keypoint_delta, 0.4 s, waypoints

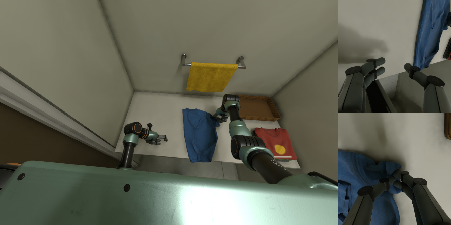R 379 758 419, 6 100 -2, 95 -7 -30, 0, tips 0 -8 146, 12 4 147, -12 4 147. L -47 718 243, 58 82 2, 82 -58 3, 41, tips 0 29 145, 12 -28 147, -12 -29 146. Base. Head 5 57. Camera 790, 0 84 54, 100 0 0

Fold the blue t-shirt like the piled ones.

R480468496496500502496501505t500531480i500476486m500477486 L500499500503500500495504500t500500500i500500500m500500500 B499499500
